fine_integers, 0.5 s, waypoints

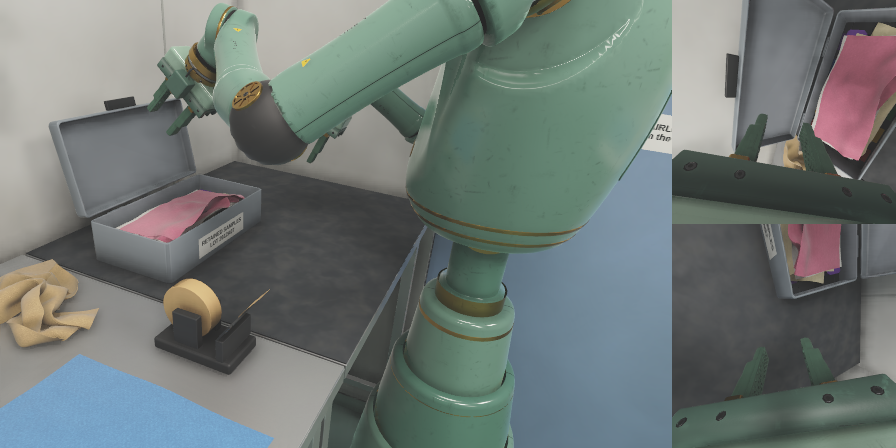R 398 -136 171, 42 -3 -91, 91 -6 42, 43. L 583 77 253, 68 -5 -73, -73 6 -68, 42. Base. Camera 57 779 455, 24 -88 -42, -95 -30 9
39797,-13617,17149,20432,19046,4140,4258,58342,7651,25318,-17177,18576,-7310,4228,0,0,0

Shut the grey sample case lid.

39804,-13637,17135,20435,19052,4143,4258,65610,4927,27870,-17357,18930,-6966,4228,-2,0,2
